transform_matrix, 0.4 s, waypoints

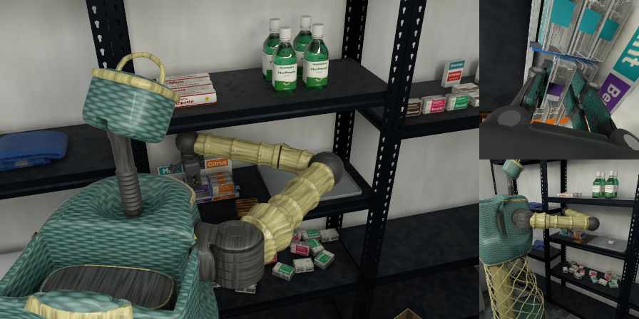R 699 35 74, 31 5 -95, 89 32 31, 32. Base. Camera -702 -350 1046, 85 12 -52, 13 -99 -3
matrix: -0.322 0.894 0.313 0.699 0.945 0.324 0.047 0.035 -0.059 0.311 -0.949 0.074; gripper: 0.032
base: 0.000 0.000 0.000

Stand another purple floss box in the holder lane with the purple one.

matrix: -0.322 0.893 0.314 0.701 0.945 0.324 0.048 0.035 -0.059 0.312 -0.948 0.064; gripper: 0.028
